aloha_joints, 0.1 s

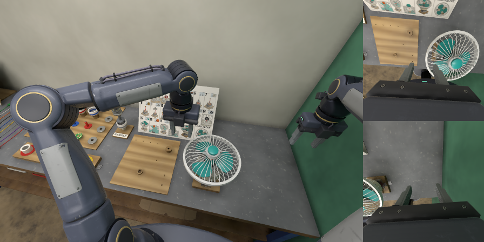R joints -13 21 -29 81 -9 76 -11, 476 -346 252, 0 0 -100, -1 -100 0, 62. L joints 18 36 69 92 -46 93 57, 420 88 274, 1 0 -100, -1 -100 0, 50. Torso joints 516. Base. Camera 52 16 712, 69 14 -71, 19 -98 0
[0.311, 0.632, 1.213, 1.612, -0.800, 1.617, 0.998, 0.45, -0.233, 0.367, -0.513, 1.411, -0.165, 1.324, -0.199, 0.57, 0.516, 0.000, 0.000, 0.000]

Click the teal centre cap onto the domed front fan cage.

[0.428, 0.580, 1.245, 1.619, -0.783, 1.627, 0.900, 0.45, -0.233, 0.367, -0.514, 1.410, -0.166, 1.325, -0.199, 0.57, 0.515, 0.000, 0.000, 0.000]
